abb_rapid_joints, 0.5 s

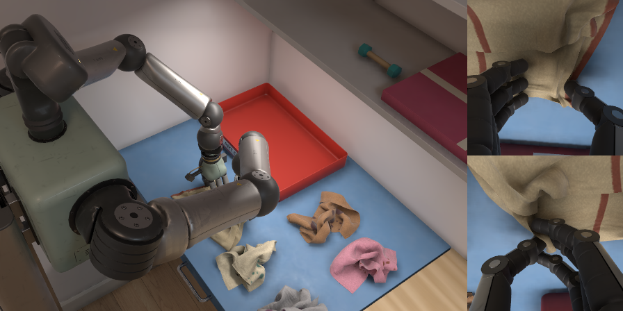R joints 67 -1 -101 54 -67 -12 55, 531 24 24, -1 2 -100, 0 100 2, 0, tips 0 -7 144, 23 -5 143, 0 9 148, -23 -7 143. L joints 76 26 -117 81 -54 -7 55, 518 169 18, 0 -1 -100, 2 100 -1, 42, tips 0 32 144, 23 -28 147, 0 -28 146, -23 -27 147. Torso joints 871. Base. Camera -92 -763 1349, 41 55 -73, 81 -59 1
T_ROB_R: MoveAbsJ [67.1,-1.0,-101.4,54.4,-67.1,-11.7,55.0], vmax, fine, tool0;
T_ROB_R: g_MoveTo 0.0;
T_ROB_R: Set_thumb [0.0,-6.8,144.0];
T_ROB_R: Set_index [23.0,-5.1,142.9];
T_ROB_R: Set_middle [0.0,9.1,148.3];
T_ROB_R: Set_ring [-23.0,-7.3,143.0];
T_ROB_L: MoveAbsJ [76.1,25.7,-117.5,80.6,-54.2,-7.1,54.7], vmax, fine, tool0;
T_ROB_L: g_MoveTo 42.1;
T_ROB_L: Set_thumb [0.0,32.0,144.5];
T_ROB_L: Set_index [23.0,-27.8,146.5];
T_ROB_L: Set_middle [0.0,-27.8,146.3];
T_ROB_L: Set_ring [-23.0,-27.4,146.5];
Set_torso [870.6];
Set_base [0.0,0.0,0.0];

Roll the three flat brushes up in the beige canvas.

T_ROB_R: MoveAbsJ [67.1,-1.0,-101.4,54.3,-67.1,-11.6,55.0], vmax, fine, tool0;
T_ROB_R: Set_thumb [0.0,5.1,137.7];
T_ROB_R: Set_index [23.0,-5.4,142.7];
T_ROB_R: Set_middle [0.0,-3.9,143.2];
T_ROB_R: Set_ring [-23.0,-7.7,142.8];
T_ROB_L: MoveAbsJ [75.6,25.4,-117.4,80.1,-53.8,-7.0,54.6], vmax, fine, tool0;
T_ROB_L: g_MoveTo 29.5;
T_ROB_L: Set_thumb [0.0,26.3,144.4];
T_ROB_L: Set_index [23.0,-18.7,146.5];
T_ROB_L: Set_middle [0.0,-20.2,146.3];
T_ROB_L: Set_ring [-23.0,-18.1,146.5];
